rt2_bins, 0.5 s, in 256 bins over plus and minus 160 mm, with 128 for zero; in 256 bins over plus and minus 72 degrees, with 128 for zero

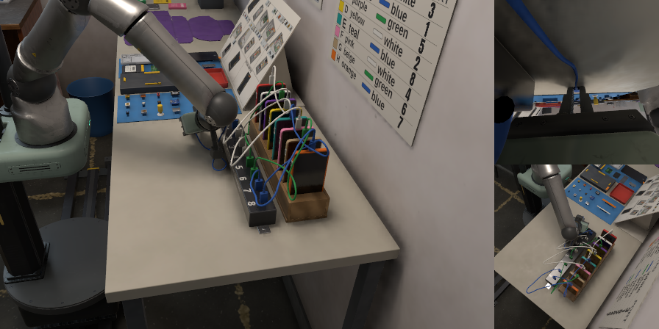R 443 -152 15, -18 75 -64, -97 -23 0, 11. Base. Camera 335 -1148 621, 20 78 -59, 97 -22 4

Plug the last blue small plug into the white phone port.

0 128 128 128 128 128 127 195 128 128 128
